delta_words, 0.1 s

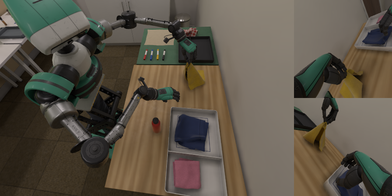R 64 720 485, 33 94 9, 91 -34 24, 45, tips 15 17 125, 21 76 125, 4 76 126, -12 77 122, -27 79 109. L 195 657 719, 11 99 -8, -71 14 69, 0, tips 15 -43 123, 21 -58 125, 4 -56 125, -13 -51 121, -28 -53 109. Base. Camera 876, -8 82 57, 99 10 0

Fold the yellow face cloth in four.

R left 5 near 1 ccw 1 tipright 1 open 1t500500500i500500500m500500500r500500500l500500500 L left 13 up 25 near 6 tipnear 1 ccw 1 open 1t502491497i499509497m500503499r500500500l500500500 B500500500
